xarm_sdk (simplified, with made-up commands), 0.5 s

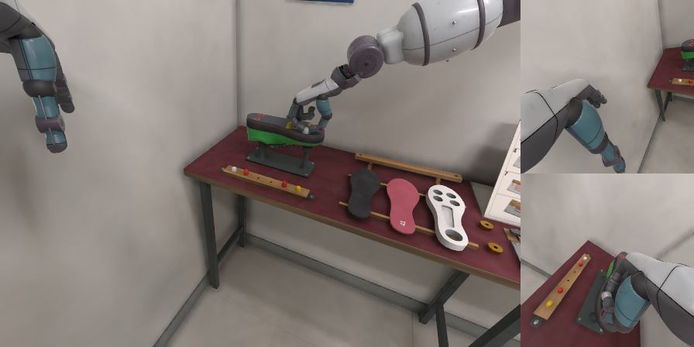R 627 -303 158, -2 0 -100, 83 56 -2, 3, tips 24 41 132, 27 72 135, 9 55 79. L 537 270 336, 0 0 -100, -100 0 0, 119, tips 21 13 152, 30 -130 154, 6 -130 154. Base. Camera 86 195 497, 69 -43 -58, -50 -86 4
right.set_servo_cartesian([626.7, -303.3, 158.4, -179.1, -0.4, 124.0])
right.set_gripper_position(18)
right.move_thumb(23.8, 40.6, 132.4)
right.move_index(27.5, 72.1, 134.9)
right.move_middle(8.8, 54.9, 78.8)
left.set_servo_cartesian([537.0, 269.8, 335.7, 180.0, 0.0, -90.0])
left.set_gripper_position(850)
left.move_thumb(21.4, 13.5, 151.9)
left.move_index(29.9, -129.6, 153.6)
left.move_middle(5.8, -130.1, 154.5)
base.move(0.0, 0.0, 0.0)

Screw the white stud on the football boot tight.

right.set_servo_cartesian([625.2, -305.7, 157.7, -179.2, 0.5, 92.5])
right.set_gripper_position(3)
right.move_thumb(24.9, 45.1, 130.6)
right.move_index(28.2, 67.2, 132.7)
right.move_middle(8.8, 55.0, 78.7)
left.set_servo_cartesian([537.1, 269.5, 335.8, 180.0, 0.0, -90.0])
base.move(0.1, 0.1, 0.0)
